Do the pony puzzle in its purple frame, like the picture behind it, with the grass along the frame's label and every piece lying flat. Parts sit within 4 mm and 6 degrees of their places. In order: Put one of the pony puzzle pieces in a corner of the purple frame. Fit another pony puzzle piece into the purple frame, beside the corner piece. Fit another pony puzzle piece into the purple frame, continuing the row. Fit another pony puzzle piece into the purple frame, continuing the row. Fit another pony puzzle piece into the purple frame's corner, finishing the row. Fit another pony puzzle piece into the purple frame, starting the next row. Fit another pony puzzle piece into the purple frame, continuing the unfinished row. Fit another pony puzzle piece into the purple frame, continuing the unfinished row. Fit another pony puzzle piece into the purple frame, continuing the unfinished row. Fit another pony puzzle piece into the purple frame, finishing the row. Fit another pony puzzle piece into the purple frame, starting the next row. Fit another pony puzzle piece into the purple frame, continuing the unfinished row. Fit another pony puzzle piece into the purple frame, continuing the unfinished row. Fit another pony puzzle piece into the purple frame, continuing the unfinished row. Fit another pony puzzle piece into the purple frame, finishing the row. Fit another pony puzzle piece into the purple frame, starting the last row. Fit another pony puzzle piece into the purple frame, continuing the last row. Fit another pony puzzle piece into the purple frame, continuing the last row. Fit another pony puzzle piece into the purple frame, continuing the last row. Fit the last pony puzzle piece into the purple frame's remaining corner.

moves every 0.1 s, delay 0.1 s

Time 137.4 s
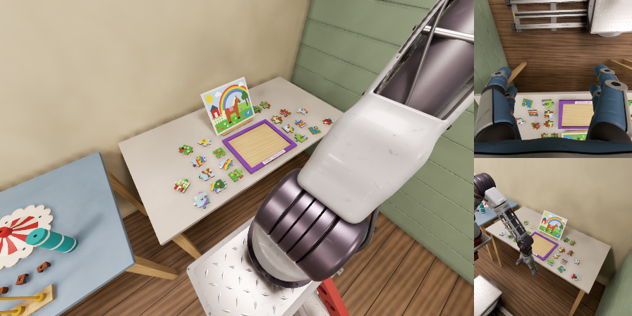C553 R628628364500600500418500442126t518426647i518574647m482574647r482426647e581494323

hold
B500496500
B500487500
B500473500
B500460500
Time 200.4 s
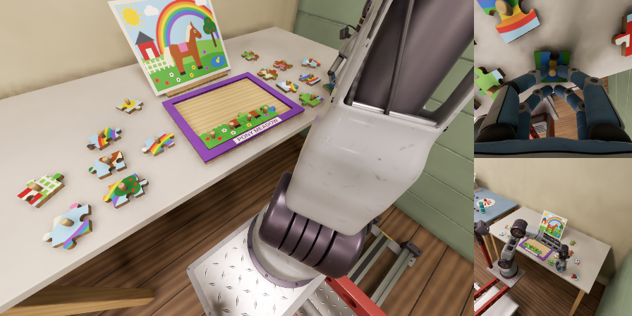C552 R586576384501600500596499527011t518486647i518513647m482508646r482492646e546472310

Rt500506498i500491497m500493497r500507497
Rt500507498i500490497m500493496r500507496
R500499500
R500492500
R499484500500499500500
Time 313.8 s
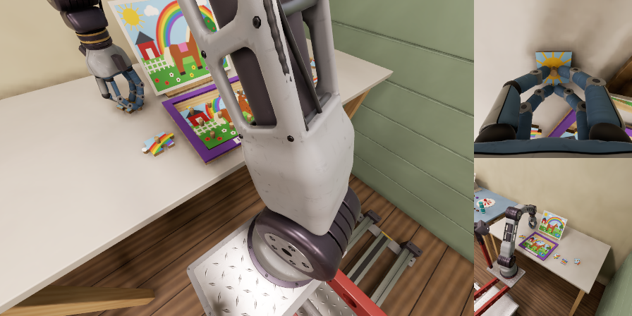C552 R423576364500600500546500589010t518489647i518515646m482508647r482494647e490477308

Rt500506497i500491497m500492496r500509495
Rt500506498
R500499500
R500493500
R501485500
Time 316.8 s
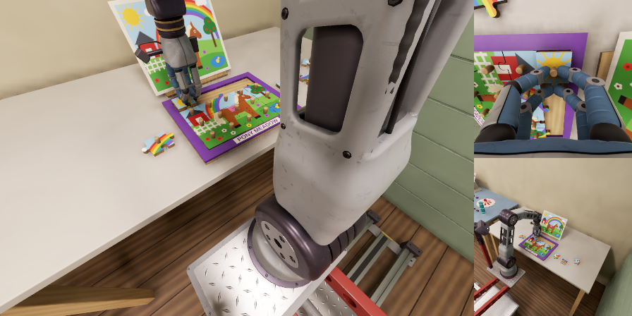C552 R467572365501600499442501582008t518490646i518514646m482507646r482495646e515468295

R500504500
R500504500
R500504500
R500504500
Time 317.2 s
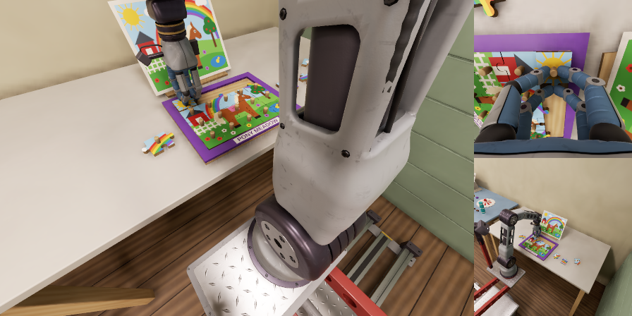C552 R467573365501600499442501582008t518490646i518514646m482507646r482495646e514468296

R500503500
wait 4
R500501500t500503499i500496499m500497499r500504499
Rt500499500i500499500m500499500r500501500
Ri500501500m500501500r500499500
Rt500499500
Rt500499500i500502500m500501500r500499500
Rt500498500i500502500m500501500r500499500
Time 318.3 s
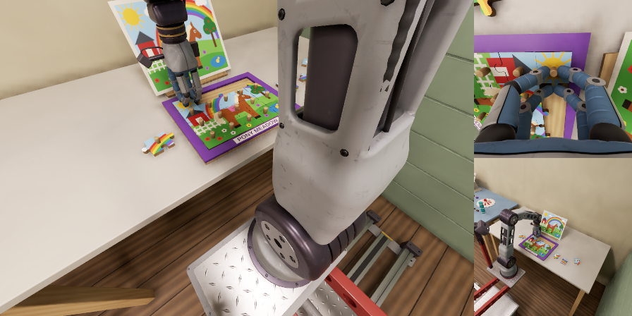C552 R467574365501600499442501582010t518489646i518515646m482509646r482493647e514468296

Rt500494500i500506500m500505500r500495500
Rt500491500i500509500m500509500r500490500
Rt500491501i500510501m500510501r500490500
Rt500493501i500508501
R500495500i500506501m500503500
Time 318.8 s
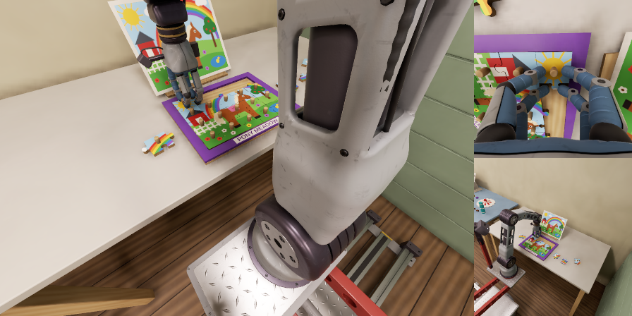C552 R467574365501600499442501582025t518481646i518522646m482517646r482485646e514468296

R500487500t500501500i500499501
R506478503500499500500t500503500i500496500r500499500
R515472510500498500500
R527475519500497500500t500502500i500495500
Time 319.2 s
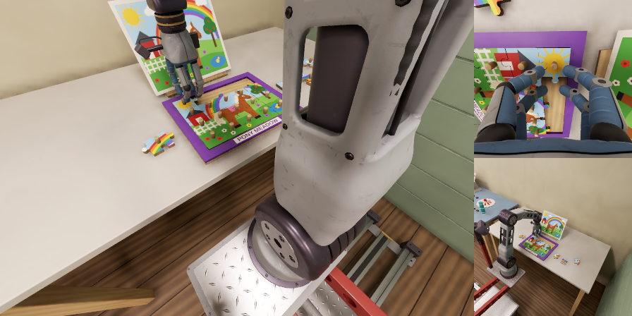C552 R468567365501600499442501581026t518481647i518522647m482518646r482482647e515466294

R538485527500496500500t500503499i500496499m500496499r500504499
R546494531500495500500t500506498i500492497m500491497r500509497
R548498533500494500500t501500500i500499500m500500501r500499500
R548500533500494500500t500498501i500500501m500503501r500497501
